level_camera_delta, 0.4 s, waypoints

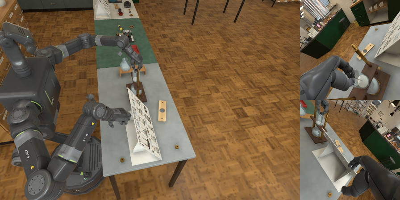R -114 773 508, 0 100 0, 82 0 57, 62, tips 15 8 124, 24 85 125, 6 85 125, -10 40 66, -22 39 59. L -49 840 1019, 0 100 -1, -96 0 29, 4, tips 15 -33 124, 24 -53 125, 6 -51 126, -10 -43 56, -22 -42 51. Base. Camera 1101, 4 76 65, 100 -6 0

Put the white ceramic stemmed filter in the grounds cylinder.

R490535491500502500494t500502500i499496500m500498500r500500500l500500499 L500500500500500500501t500501500i500499500m500499500r500500500l500500500 B500500500
